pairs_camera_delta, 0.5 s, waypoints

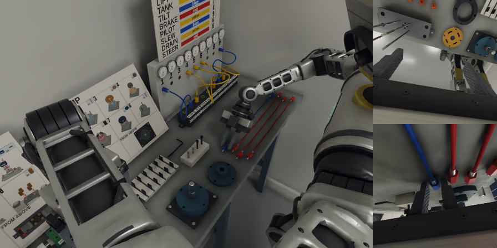R 154 80 979, -36 92 15, 79 38 -47, 22. L -151 160 456, 4 74 67, 57 -57 60, 110. Base. Camera 735, -4 -74 -67

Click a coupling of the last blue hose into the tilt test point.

R: position x=+0 y=-6 z=-5 rotation rx=+0.4 ry=+0.0 rz=+0.0 grip=-22 | base forward=+0 left=+0 turn_left=+0.0
